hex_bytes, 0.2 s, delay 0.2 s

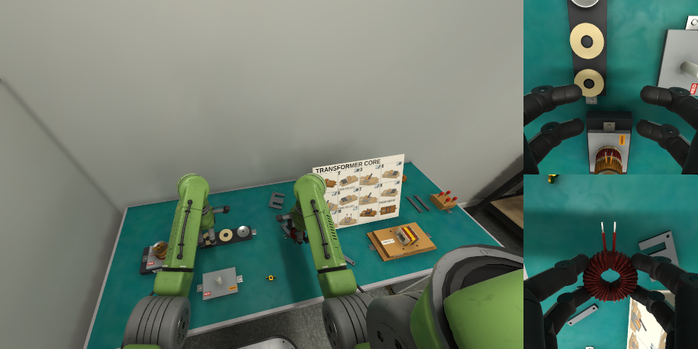R 135 684 363, 0 100 0, -23 0 97, 39, tips 19 -28 146, 18 27 146, -18 27 146, -18 -28 146. L -193 687 365, 0 100 0, 21 0 -98, 50, tips 18 33 132, 18 -33 132, -18 -33 132, -18 33 132. Base. Head -12 46. Camera 827, 0 72 69, 100 0 0

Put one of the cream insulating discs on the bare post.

800800800800800800CEE80080080080080080080080080080080080080080080080080080098F8008008008008008008008008008008008008358E0800800800
